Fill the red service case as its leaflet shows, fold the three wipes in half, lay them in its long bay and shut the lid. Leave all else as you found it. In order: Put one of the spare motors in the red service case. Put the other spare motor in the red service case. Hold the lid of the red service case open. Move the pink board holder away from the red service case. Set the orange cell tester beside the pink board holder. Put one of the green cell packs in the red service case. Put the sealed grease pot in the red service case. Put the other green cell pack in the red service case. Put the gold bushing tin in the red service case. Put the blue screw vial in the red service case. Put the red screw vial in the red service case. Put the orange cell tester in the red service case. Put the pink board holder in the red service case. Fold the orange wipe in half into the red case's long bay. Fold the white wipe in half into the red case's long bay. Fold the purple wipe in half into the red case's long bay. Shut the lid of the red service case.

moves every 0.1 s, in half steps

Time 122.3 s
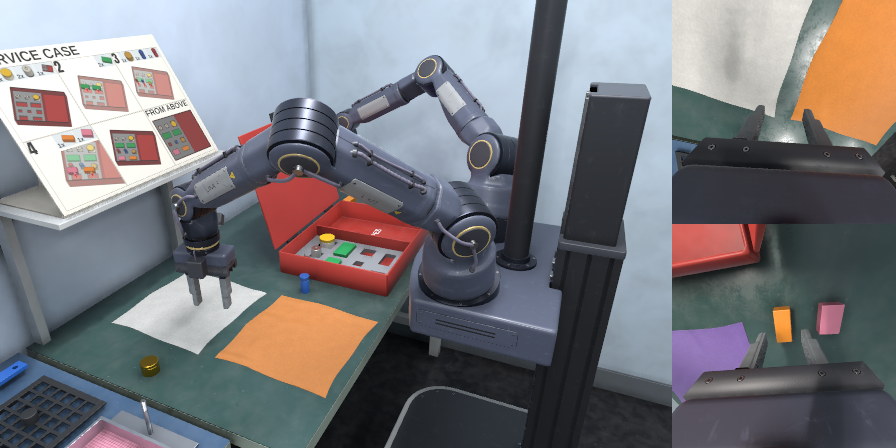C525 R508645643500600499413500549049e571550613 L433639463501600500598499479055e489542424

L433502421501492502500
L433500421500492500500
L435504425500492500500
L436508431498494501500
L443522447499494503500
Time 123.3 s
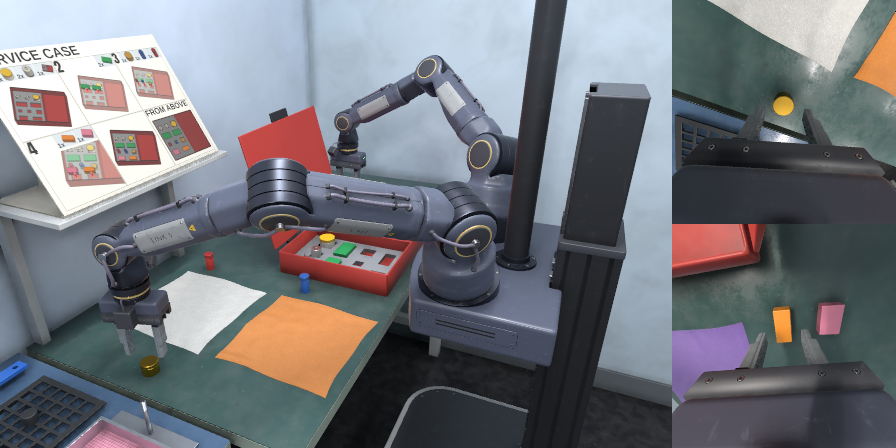C525 R508645643500600499413500549049e571550613 L407649440500600500599500487055e479562423

L503498501500500500500
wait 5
L503498501
hold
hold
hold
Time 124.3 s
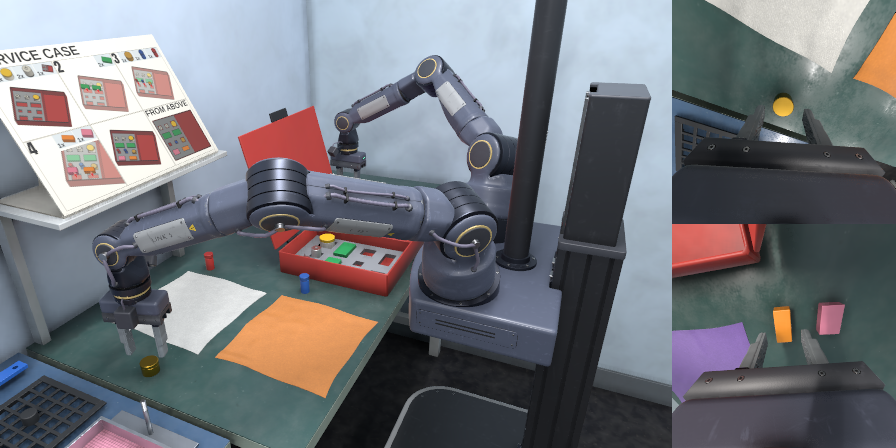C525 R508645643500600499413500549049e571550613 L407648440501600500599500487055e479562423

L503504501
L503512501500500500497
L500520500
L500522500
L501522502e496520497
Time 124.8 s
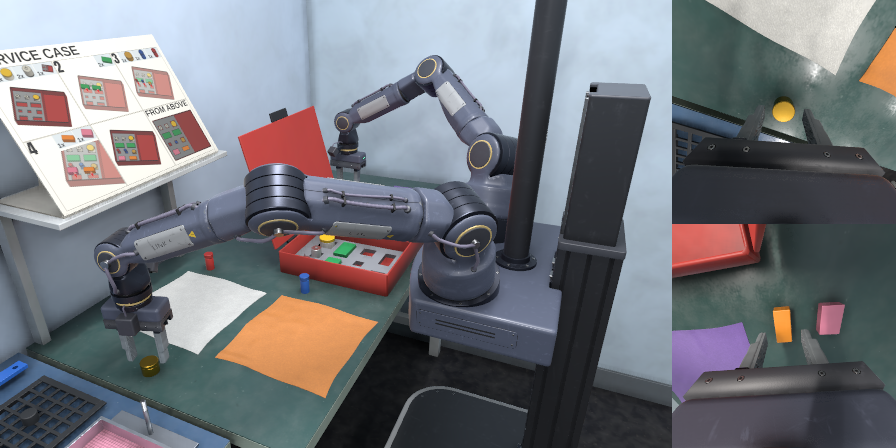C525 R508645643500600499413500549049e571550613 L407653440501600500599499487055e478565423

L502520499499500503500
L502514499
L502508499500500500497
L501504502500500500500
hold
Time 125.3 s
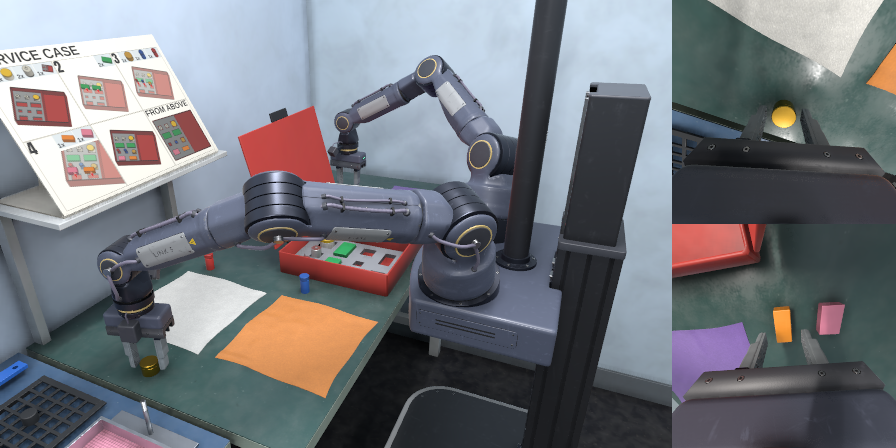C525 R508645643500600499413500549049e571550613 L407656440500600500599500487049e478567423

hold
hold
L502498499500500500497
hold
L502498499500500500497
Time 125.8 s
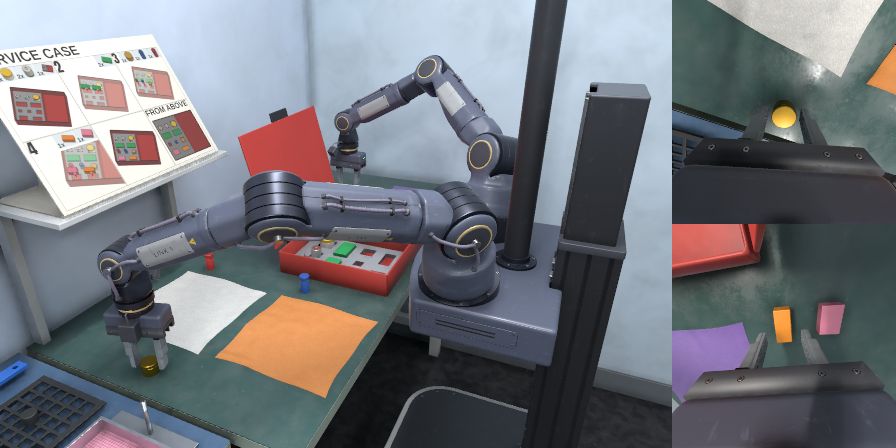C525 R508645643500600499413500549049e571550613 L407656440500600500599500487043e478567423

hold
L502498499500500500497
hold
L503498501500500500497
hold
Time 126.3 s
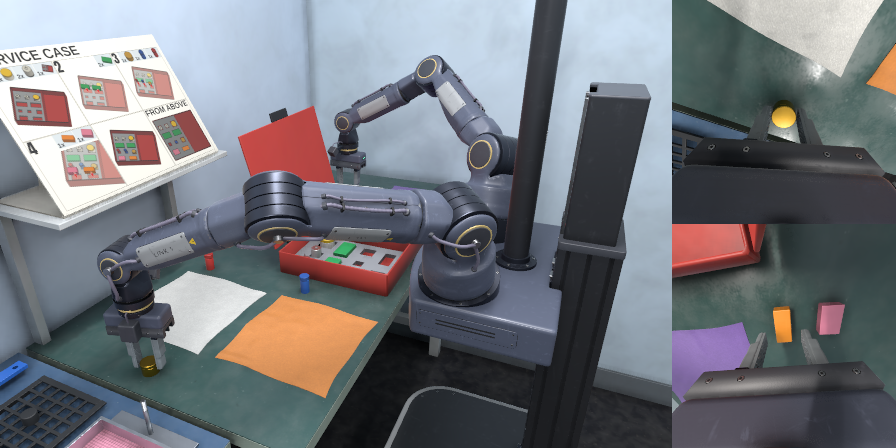C525 R508645643500600499413500549049e571550613 L407656440500600500599500487037e478567423

L502498499500500500497
hold
L502498499500500500497
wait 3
L505474497
L513450498
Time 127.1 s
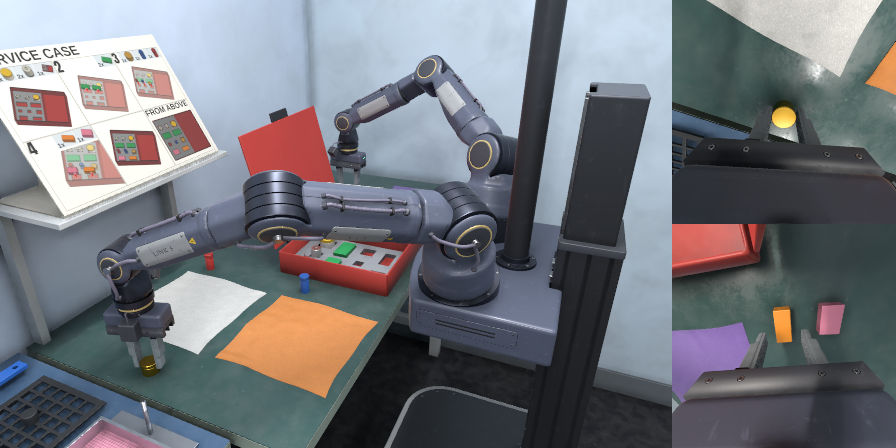C525 R508645643500600499413500549049e571550613 L407655440500600500599499487034e478566423

L529436508
L544440523
L558456543
L569472560
L576484570
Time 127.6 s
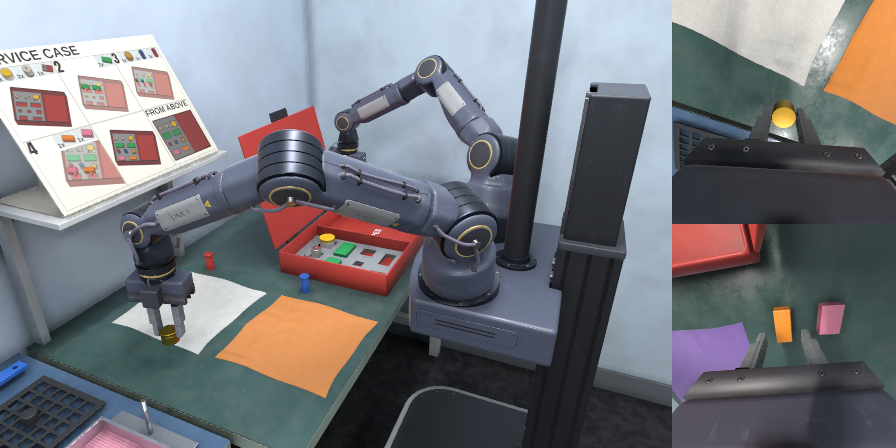C525 R508645643500600499413500549049e571550613 L419642449500600500599500487034e485550421

L576486570
L577486572e521460512
L580486573e520464513
L579486571e516468519
L577486572
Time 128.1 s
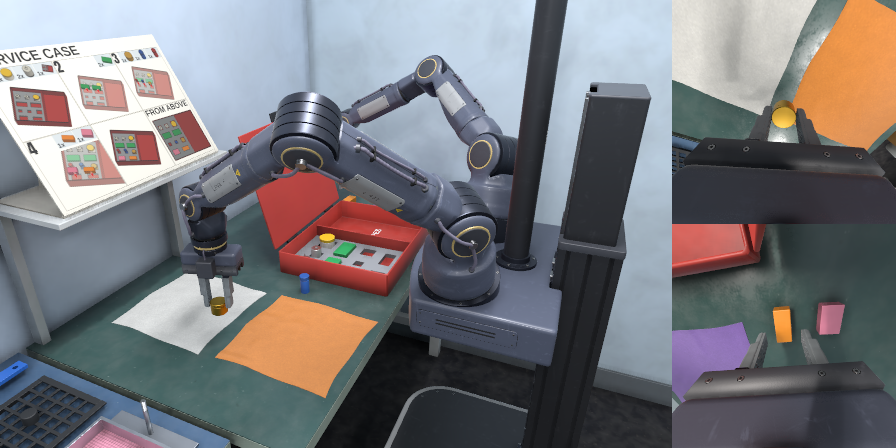C525 R508645643500600499413500549049e571550613 L439639467500600500599500487034e491539425

L577486572
L576486570
L576488570
L579486571
L576488570
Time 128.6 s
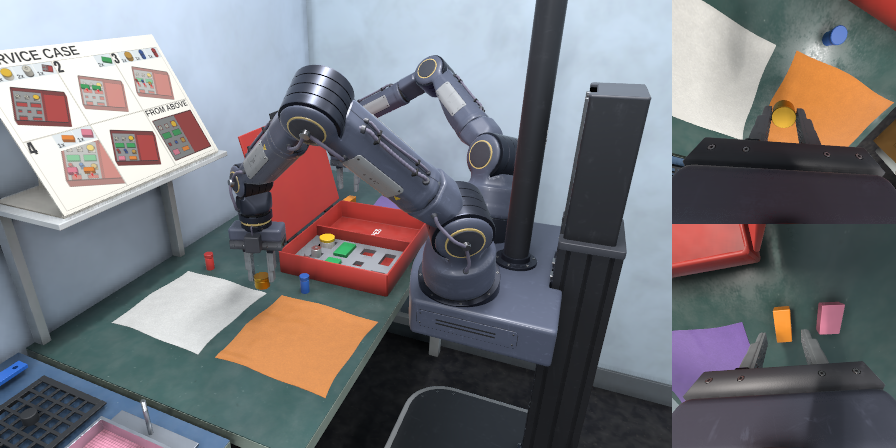C525 R508645643500600499413500549049e571550613 L459636486500600500599500487034e494531433

L576488570e501488535
L574490571500502500500e496494538
L575494573500504500500
L573498573500504500500
L574498575502506499500
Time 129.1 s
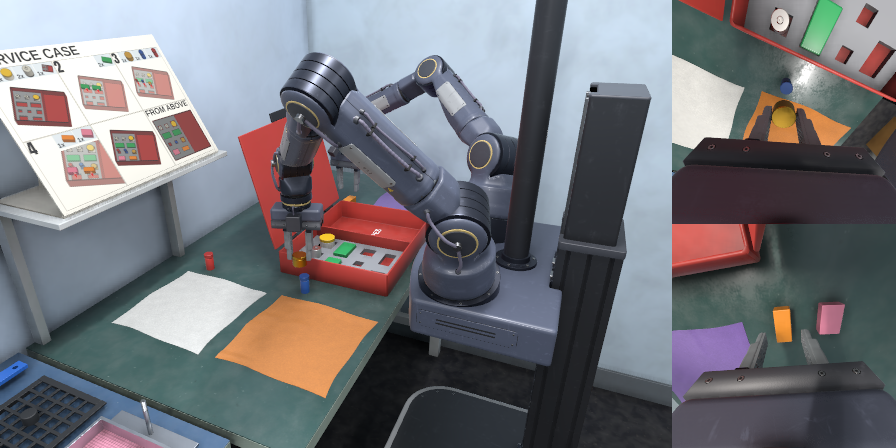C525 R508645643500600499413500549049e571550613 L479634506500600499599500485034e494529445

L571500574502506499500
L571500574500506500500
L571500574500506500500
L571500574500506500500
L571500573502506499500e499514572
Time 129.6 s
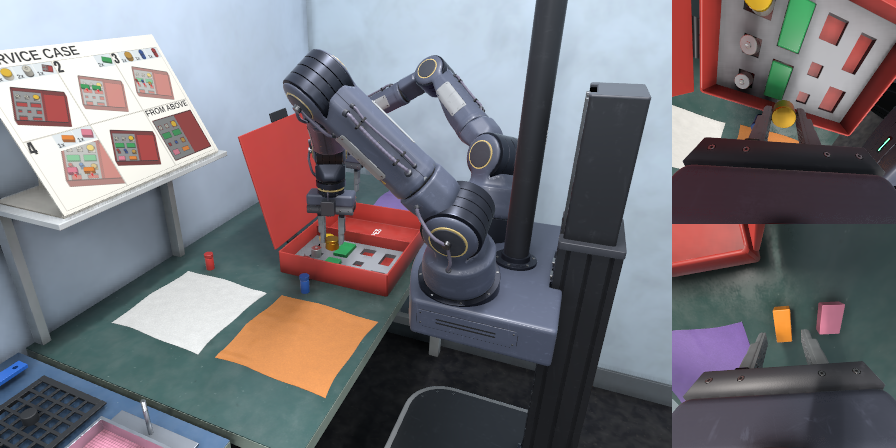C525 R508646643500600499413500549049e571550613 L497634526499600499598500480034e494530463

L574500575502506499500e503516574
L571500574502506499500e510516575
L571502573500506500500e516518579
L559514563500506500500e513522574
L545530547e509526565
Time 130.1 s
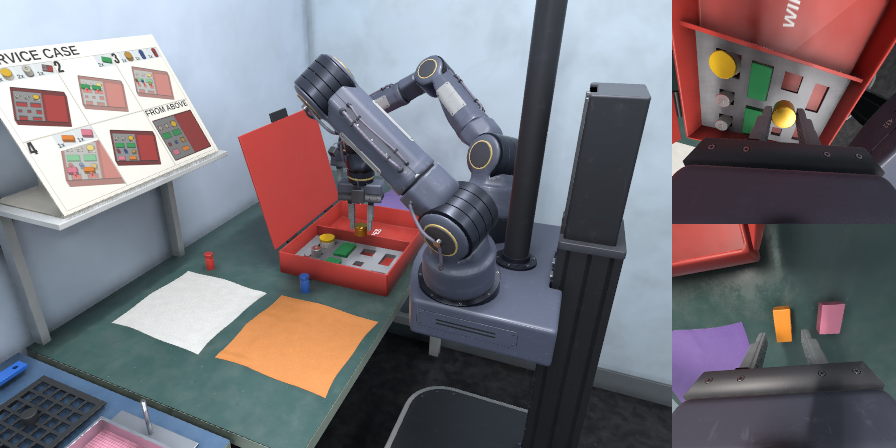C525 R508646643500600499413500549049e571550613 L516636545500600499597500474034e497534483

L529542528503504501500e504528549
L512544512
L503540501
L501532497
L501528497500500500500
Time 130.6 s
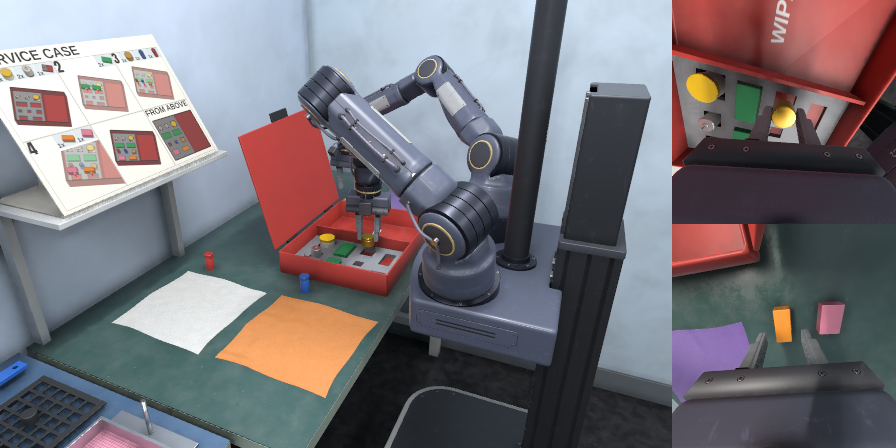C525 R508646643500600499413500549049e571550613 L519646549499600500596501473034e497540492

L501522497
hold
L501502497
hold
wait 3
L498498496
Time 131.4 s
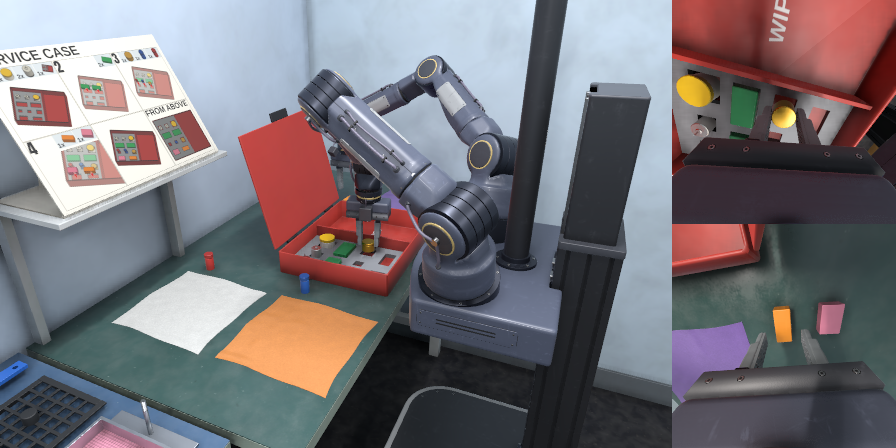C525 R508646643500600499413500549049e571550613 L519649549499600500596501473034e497541493

hold
hold
hold
L501502497
L502506499
L502508499501498497500
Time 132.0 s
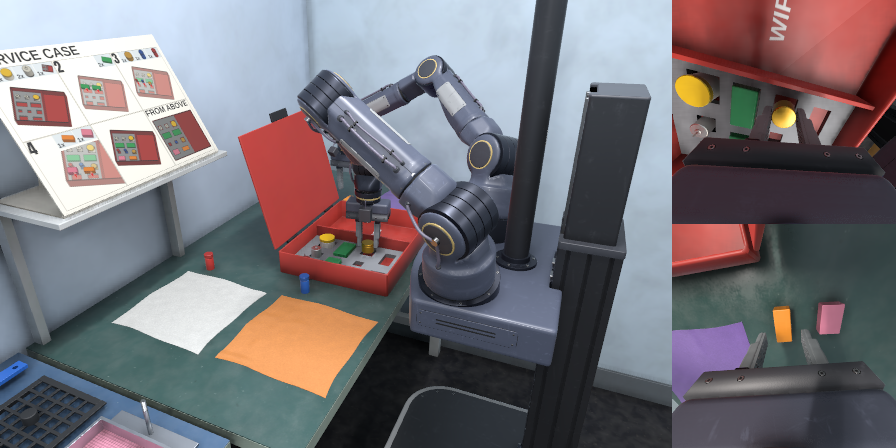C525 R508646643500600499413500549049e571550613 L519650549500600500596500473034e496542493

L502506499
L501506497500500500500
L501506497
L501506497
L501506497
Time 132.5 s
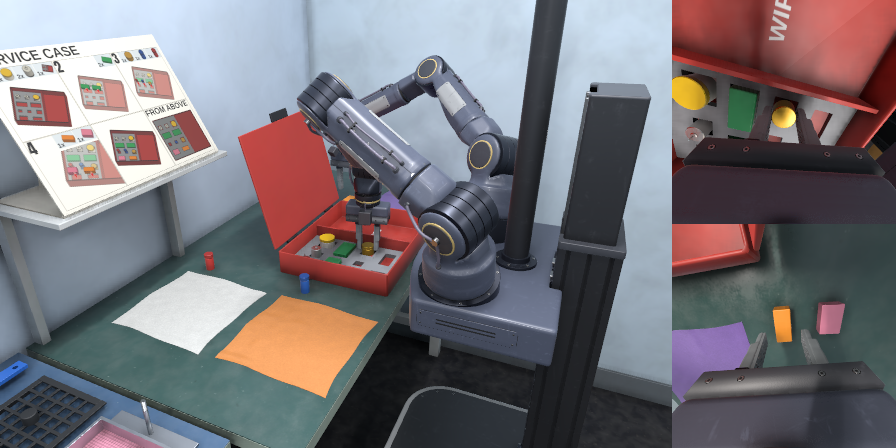C525 R508646643500600499413500549049e571550613 L519652549500600500596500473034e496543494

L501508497
L501508497
L501506497
L501506497
L501506497
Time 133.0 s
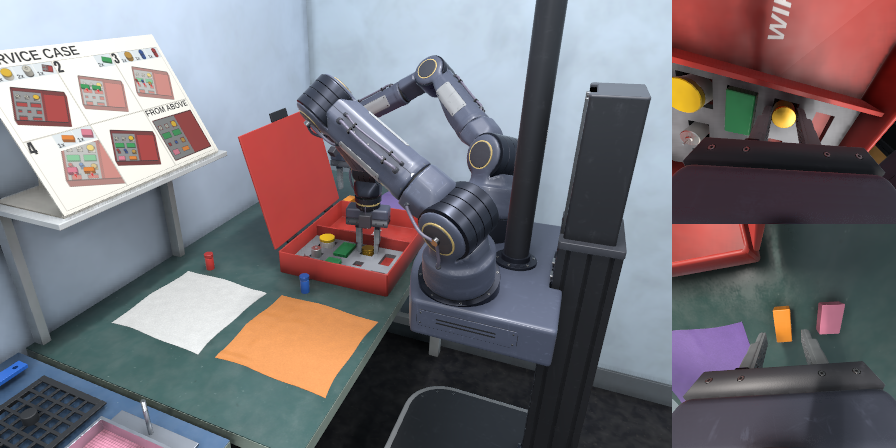C525 R508646643500600499413500549049e571550613 L519655549500600500596500473034e496544495

L499506498
L501506497
L501498497
hold
hold
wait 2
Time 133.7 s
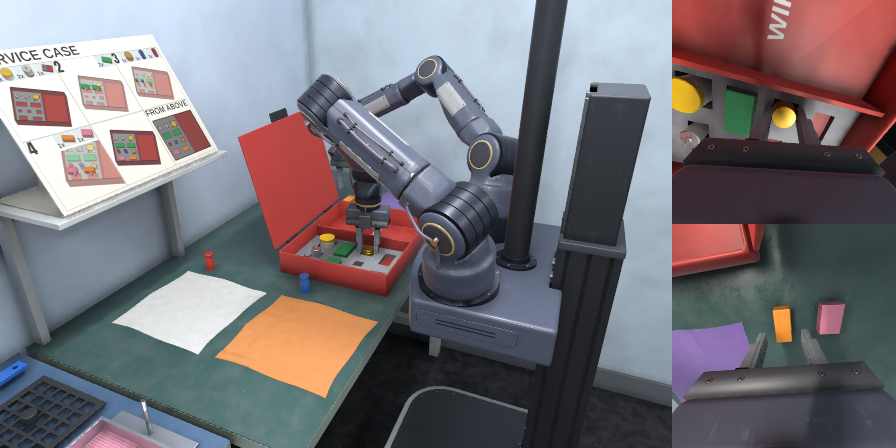C525 R508646643500600499413500549049e571550613 L519655549500600500596500473034e496544495

hold
L499498498500500500509
hold
hold
hold
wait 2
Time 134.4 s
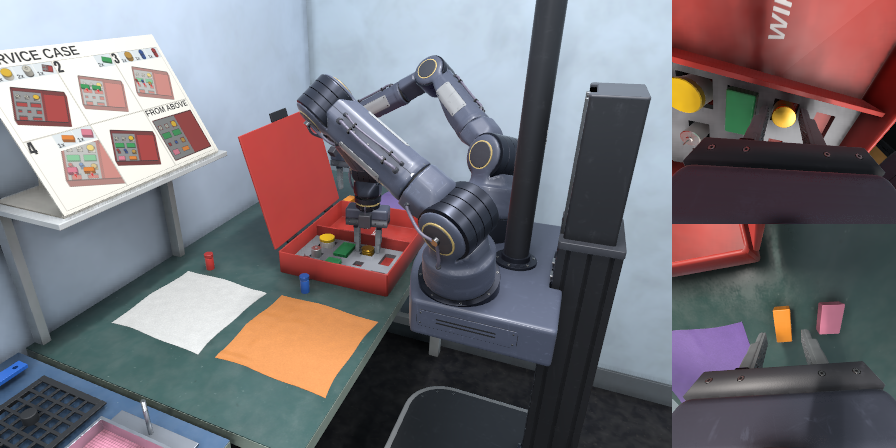C525 R508646643500600499413500549049e571550613 L519655549500600500596500473043e496544495

L501478497
L501456497
L500438496
L496432491
L481444478
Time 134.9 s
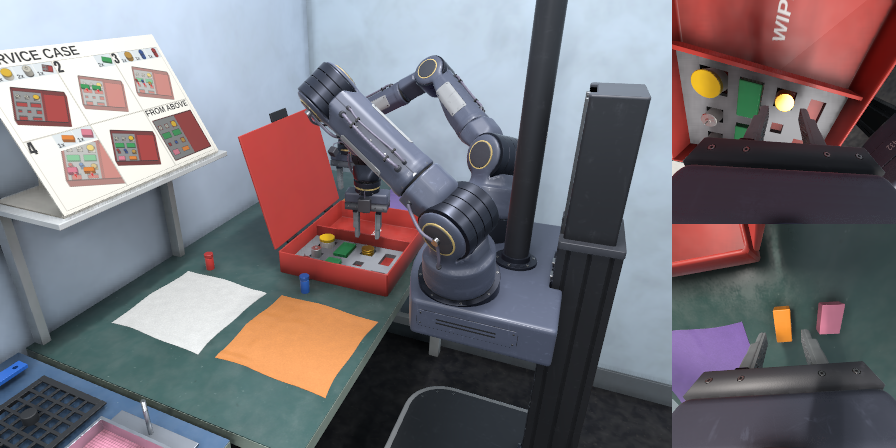C525 R508646643500600499413500549049e571550613 L518641548500600500596500473043e497538489

L465462464
L451484450
L444494443
L440500440
L440500440e479498437
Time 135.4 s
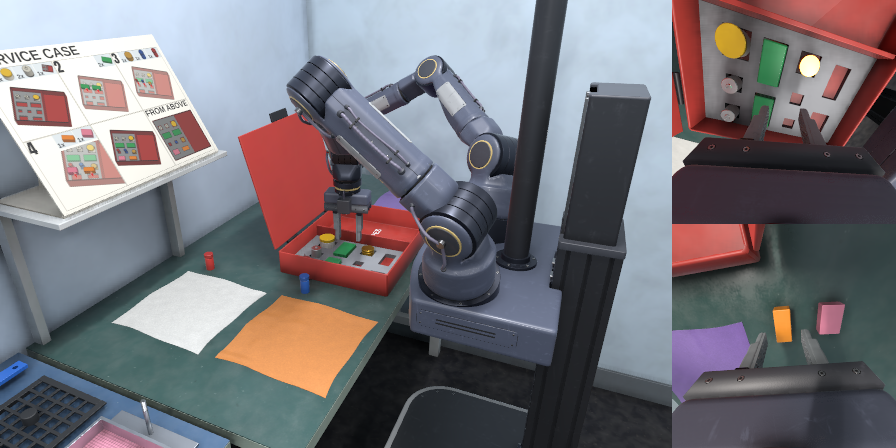C525 R508646643500600499413500549049e571550613 L504638535500600500596500473043e494533474

L441500437
L439498438
L440498440
L441500442
L443500441
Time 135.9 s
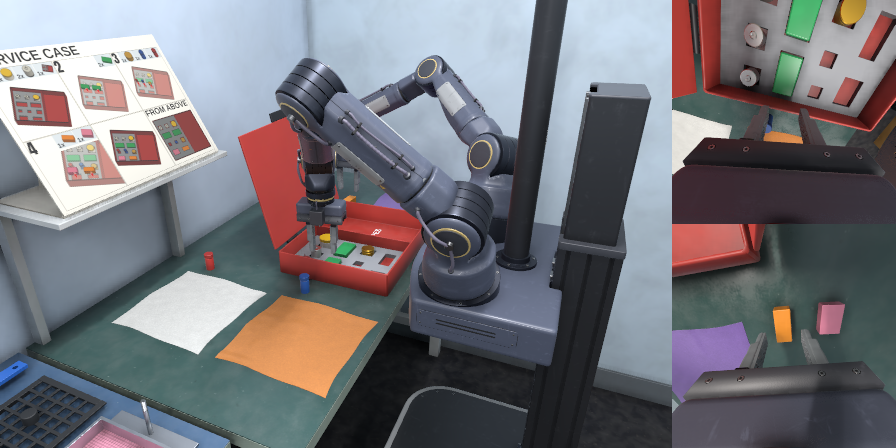C525 R508646643500600499413500549049e571550613 L488638519500600500596500473043e491532458

L443502441
L452512447
L465522459
L481526474
L490526485
